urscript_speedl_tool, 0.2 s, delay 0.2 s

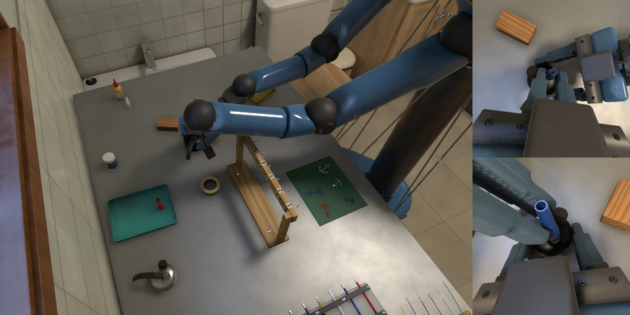R -115 811 665, -68 58 -46, -56 0 83, 59. L -111 747 659, -15 81 57, 97 1 25, 17. Base. Camera 831, 1 81 59, 100 -2 0

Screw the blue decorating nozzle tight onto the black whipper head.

speedl(in_tool([0.000, 0.000, 0.000, 0.00, 0.00, 0.00]), a=5) # right
rq_move(122) # right
speedl(in_tool([0.002, 0.001, 0.008, -0.02, -0.14, -0.01]), a=5) # left
rq_move(194) # left
set_base([0.000, 0.000, 0.00])
